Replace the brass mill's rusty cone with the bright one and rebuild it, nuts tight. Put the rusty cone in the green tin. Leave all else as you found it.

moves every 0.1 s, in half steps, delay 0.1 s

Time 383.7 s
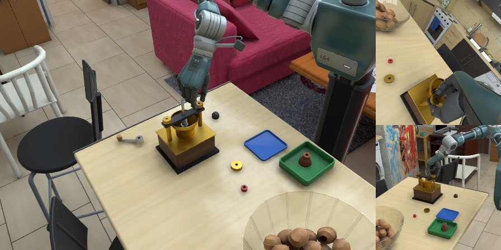C542 R497656446500600501451501413013t515527624i515566626m507544574r491540566l479539560e510598548

R504504498500458500500i500495499e499512507
R504502498500494500500t501509497i502488497m500500498r500500498l500500498
R504500500500528500500t501514496i502484496m500500497r500500497
R503500501500558500500i502487496m500500497l501500497
R503500501501578502500t502515496i502485495m500500497r499500497
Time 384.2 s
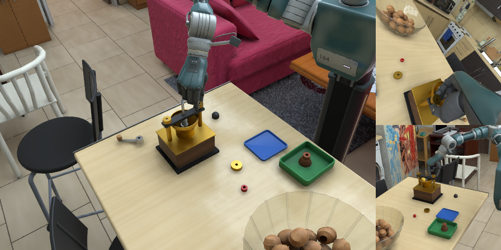C542 R497657446500600500461500408010t515529624i515564625m507544571r491540564l479540558e510601550

R503498501501590502500t502516495i503483494m500500497r499500497l501501498
R502498499501598502500t502514496i502485495m500500497r500500497l500500498
R504498498501604502500t502512497i502487496m500500497r500500497l500500498e489454411
R504498498499606503500t501510497i501490497m500500497l500500498
R504498498499608503500t501512497i502488497m500500497r500501497l500501498e498460392
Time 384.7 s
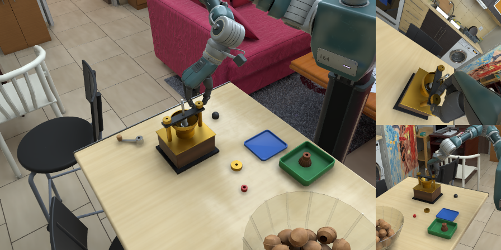C542 R497657446500600500405500470010t515529624i516563625m507544567r490540560l479540554e508592536

R504498498500610500500t502514496i502487496m500500497l500501498
R504498498500608500500t502516495i502485495r500501498l500501498e504482397
R502498499500606500500
R504498498500588500500t501508498i501493498
R504498498502562499500t500499500i500501500m500500501r500500501l500500501
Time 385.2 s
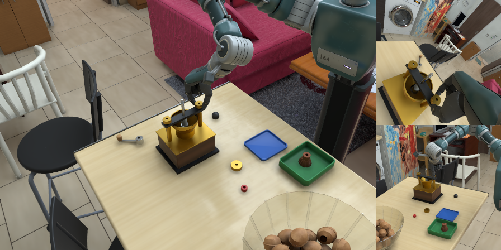C542 R496657446500600500420500561010t514529624i515563625m507544564r490541557l478541552e508586511

R504496498500526500500i501501500
R504496498500490500500t501498500i500502500e502494504
R503496501499452498500t501498500i500502500e500490530
R503496501501420497500t501497500i500503500
R503498501499402498500t501495500i500506500m500499504r500500502l500500502
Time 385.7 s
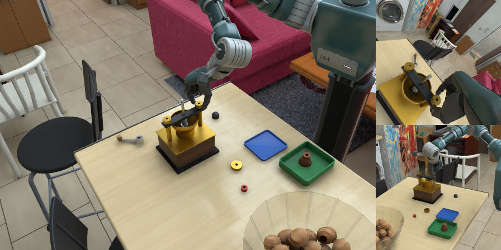C542 R496656446500600500418500557014t514526624i516566625m507544564r490541558l478541553e508586508

R503500501499394498500m500500506r500500504l501497503e496516594
R503500501500392500500m499500506r500499503l501498504
R504498498500392500500t500499500m499500505r500500502l500500502
R504498498499394498500m500500504r500500502l500500502e506544602
R502500499499396498500i499500500m500500502l500500502
